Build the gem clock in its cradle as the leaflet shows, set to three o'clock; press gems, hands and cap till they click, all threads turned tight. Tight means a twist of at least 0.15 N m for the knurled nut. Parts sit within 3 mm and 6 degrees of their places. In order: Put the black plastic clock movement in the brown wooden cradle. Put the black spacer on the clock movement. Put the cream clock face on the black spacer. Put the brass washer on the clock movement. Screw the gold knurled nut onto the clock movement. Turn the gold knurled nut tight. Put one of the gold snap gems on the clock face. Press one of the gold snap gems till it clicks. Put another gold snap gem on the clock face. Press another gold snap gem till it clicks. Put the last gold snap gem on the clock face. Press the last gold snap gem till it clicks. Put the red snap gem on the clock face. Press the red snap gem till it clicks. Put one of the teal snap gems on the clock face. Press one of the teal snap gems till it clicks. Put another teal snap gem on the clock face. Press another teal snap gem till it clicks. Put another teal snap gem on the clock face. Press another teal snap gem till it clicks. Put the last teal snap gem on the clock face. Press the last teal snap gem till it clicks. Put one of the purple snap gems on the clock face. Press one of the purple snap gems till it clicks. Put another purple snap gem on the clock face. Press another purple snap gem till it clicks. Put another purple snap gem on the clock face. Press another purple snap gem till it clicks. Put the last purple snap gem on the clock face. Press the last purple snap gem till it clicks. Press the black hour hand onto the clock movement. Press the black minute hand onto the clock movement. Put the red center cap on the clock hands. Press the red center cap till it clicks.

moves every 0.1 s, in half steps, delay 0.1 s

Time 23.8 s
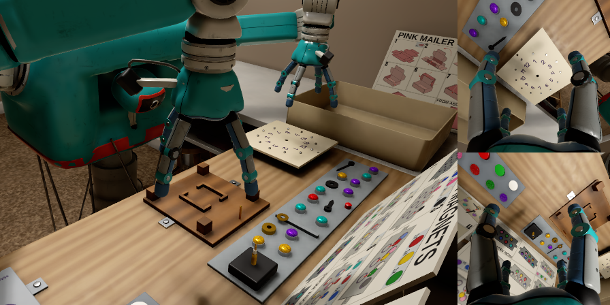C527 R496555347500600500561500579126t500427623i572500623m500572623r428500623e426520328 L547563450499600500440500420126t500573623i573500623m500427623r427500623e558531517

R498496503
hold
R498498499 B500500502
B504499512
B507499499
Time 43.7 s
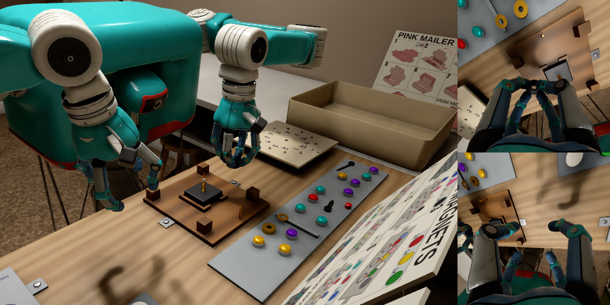C527 R464571356521595524403518515063t500462623i539500623m500539623r461500623e389531318 L503582398500600500461500408015t500513622i514500622m500485622r484500622e545536460

R456490440504476483500 L440502485500500500500
R472494463502484490500 L467506492
R486498481 L485504497
R495500494499496497500
hold
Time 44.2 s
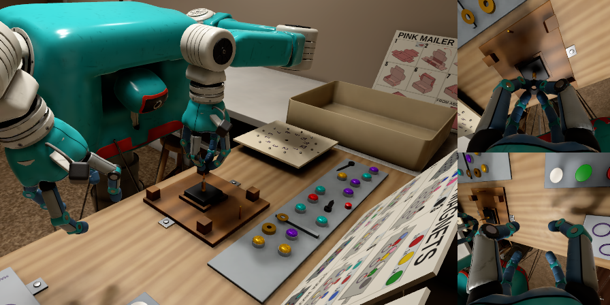C527 R456570344527591531404529498063t500462623i539500623m500539623r461500623e369525324 L492583395500600500461500408015t500513622i514500622m500485622r484500622e537536451

R499498502500500500500
hold
hold
R499498502
hold
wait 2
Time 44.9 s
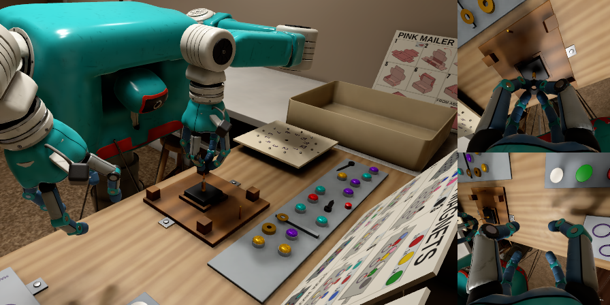C527 R456570344527591531404529498063t500462623i539500623m500539623r461500623e369525324 L492583395500600500461500408015t500513622i514500622m500485622r484500622e537536451

hold
L500498500
L500500500
hold
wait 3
L497504501
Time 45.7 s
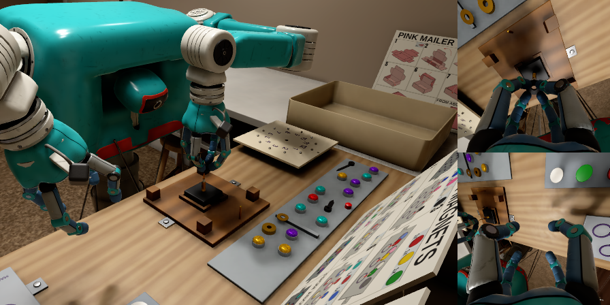C527 R456570344527591531404529498063t500462623i539500623m500539623r461500623e369525324 L492583395500600500461500408015t500513622i514500622m500485622r484500622e537536451

L497508501498500499500
L499510502
L500508500
L500508500
L499508502
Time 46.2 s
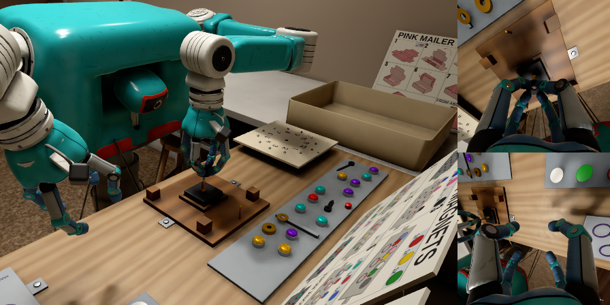C527 R456570344527591531404529498063t500462623i539500623m500539623r461500623e369525324 L492586395500600500461500408015t500513622i514500622m500485622r484500622e537537451

L499510502
L499510502
L499508502
L499508502
L500508500
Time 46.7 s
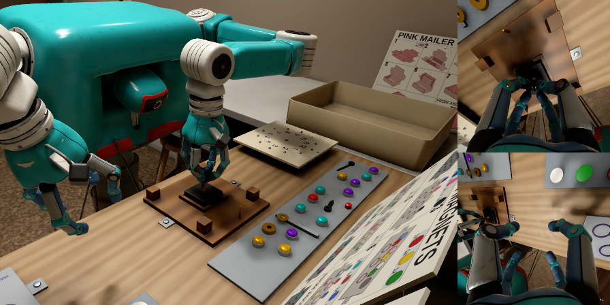C527 R456570344527591531404529498063t500462623i539500623m500539623r461500623e369525324 L492589395500600500461500408015t500513622i514500622m500485622r484500622e537539451

L498508499
L497510501
L499510502
L499508502
L499508502
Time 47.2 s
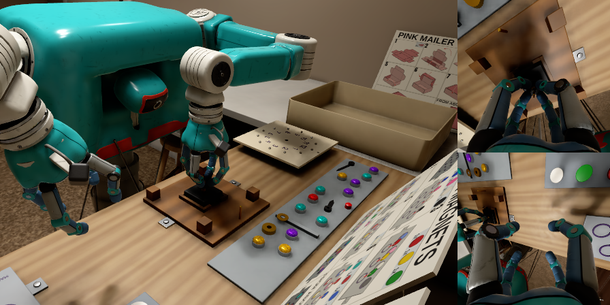C527 R456570344527591531404529498063t500462623i539500623m500539623r461500623e369525324 L492592395500600500461500408015t500513622i514500622m500485622r484500622e537541451

L499510502
L500510500
L500508500
L500508500
L499508502
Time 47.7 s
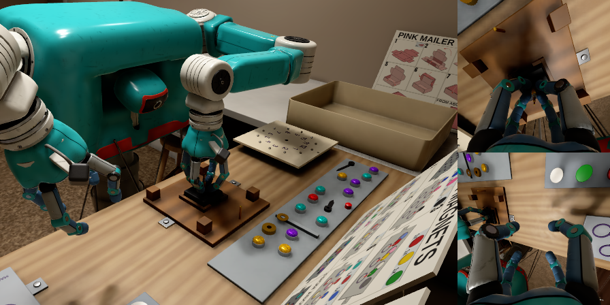C527 R456570344527591531404529498063t500462623i539500623m500539623r461500623e369525324 L492595395500600500461500408015t500513622i514500622m500485622r484500622e537543452

L499498502
hold
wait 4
Rt500502500i498500500m500498500r502500500
Rt500510500i489500500m500489500r511500500 Lt500501500i496500497m500505497r506500497
Rt500511500i488500500m500488500r512500500 Lt500522504i520500503m500481503r482500503
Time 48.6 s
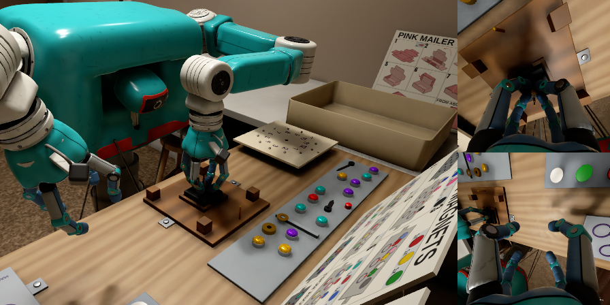C527 R456570344527591531404529498062t500463623i538500623m500538623r462500623e369525324 L492595395500600500461500408015t500513622i514500622m500485622r484500622e537543452

Rt500510500i489500500m500489500r511500500 Lt500543502i537500503m500460502r462500502
Rt500502500i495500499m500496499r505500499 Lt500542502i544500501m500456501r457500501
Rt500500501i499500500m500499500r501500500 Lt500532497m500467498r464500498
Rt500501500i497500499m500497499r503500499 Lt500513498r480500497
Rt500507498i491500497m500491497r509500497 Lt500504499m500494499r493500499
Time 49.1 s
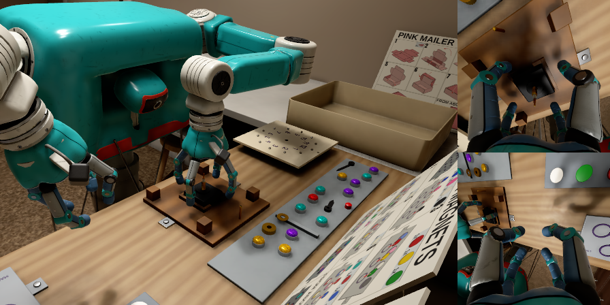C527 R456570344527591531404529498042t500472623i527500623m500527622r473500623e369525324 L492595395500600500461500408101t500558624i555500624m500444624r444500624e537543452

Rt500501500i500500501m500500501r499500501 Lr499500500
Rt500504499i495500499m500496499r504500499
Rt500498501i503500502m500503502r497500502
hold
L499496502
L499486502
L499472502
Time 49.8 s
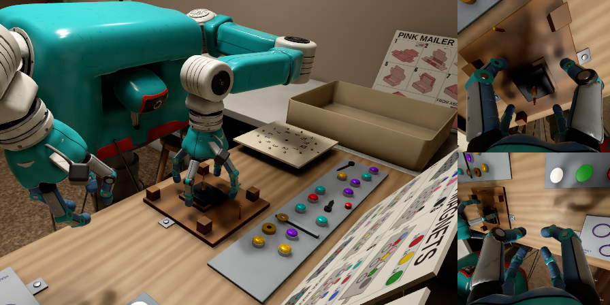C527 R456570344527591531404529498037t500475623i525500623m500525623r475500623e369525324 L492595395500600500461500408106t500560623i559500623m500441623r440500623e537543452

R506498512 L499450502
R516500526 L501432503
R531502546 L510432514500498500500
R547504566 L521442529499496502500
R558504581 L541462550498492503500
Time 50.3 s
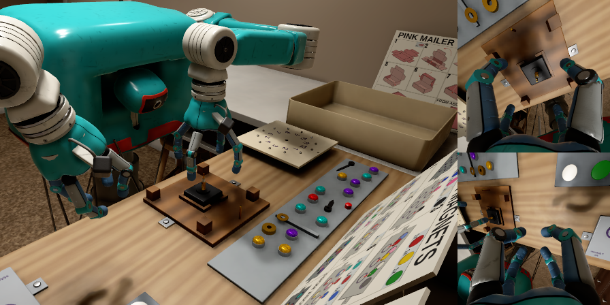C527 R463571354527591531404529498037t500475623i525500623m500525623r475500623e378531320 L494579398500600499462499407106t500560623i559500623m500441623r440500623e540534454

R561504588 L554484569498488503500
R562506589 L562500582498486503500
R562506589 L566506584498486503500
R563504588500500500500 L566508584498486503500
R562504587e617508518 L566510584497486505500
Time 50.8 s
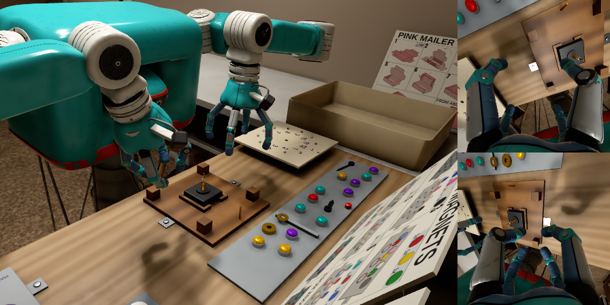C527 R478573375527591531404529498037t500475623i525500623m500525623r475500623e403538317 L510579417497600496473496404106t500560623i559500623m500441623r440500623e552535473

R561506588 L566510584497486505500
R561506588 L565510586498486503500
R561506588 L565512586499488504500
R561506588 L566512584499486504500
R562510587 L566510584498486503500
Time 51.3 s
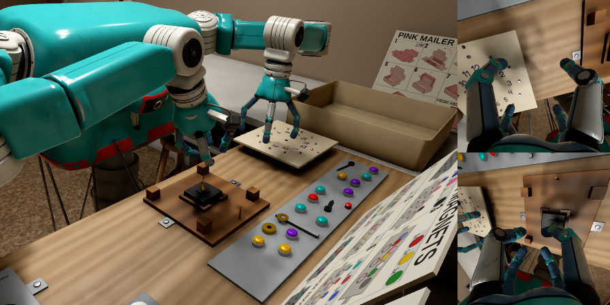C527 R496575399527591531404528498037t500475623i525500623m500525623r475500623e435541326 L528582440493600493486492401106t500560623i559500623m500441623r440500623e560539506

R560514585498500499500 L564510583497486505500
R560518585 L564510583498486506500
R561522588 L566510584498486506500
R560522585 L562512579498488503500
R558520584 L555514572498488503500
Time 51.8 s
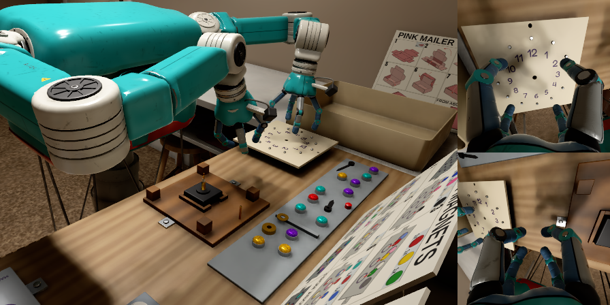C527 R513581423526592530404528498037t500475623i525500623m500525623r475500623e458542344 L546586462490599489500489401106t500560623i559500623m500441623r440500623e553536538

R556522580 L538512551499490504500
R550524571 L521512529499494502500
R535522548 L508508513500496500500
R519514528 L502504504
R508508513
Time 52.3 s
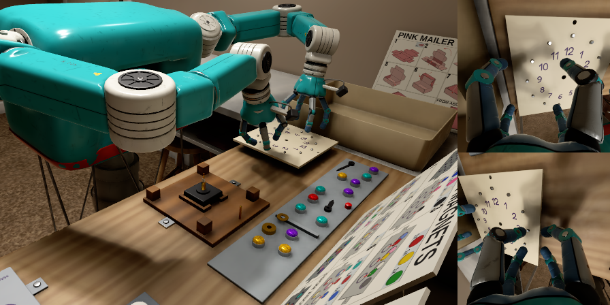C527 R526587440526592530404528498037t500475623i525500623m500525623r475500623e471545364 L554589472489599487507488401106t500560623i559500623m500441623r440500623e546533550

hold
R497500501
hold
hold
R500508500 L499506502
